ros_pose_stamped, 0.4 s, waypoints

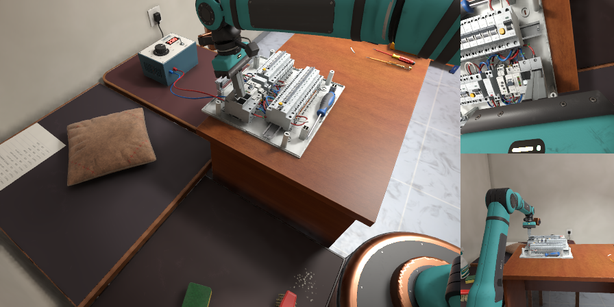R 639 496 865, -22 -22 -95, -71 70 0, 0. Camera 69 640 1336, 60 -12 -79, -19 -98 1
pose: {position: {x: 0.6392, y: 0.4958, z: 0.8650}, orientation: {x: 0.380, y: -0.911, z: 0.062, w: 0.145}}
gripper: {position: 0.0000}

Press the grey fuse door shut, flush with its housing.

pose: {position: {x: 0.6452, y: 0.4948, z: 0.8815}, orientation: {x: 0.384, y: -0.918, z: 0.036, w: 0.093}}
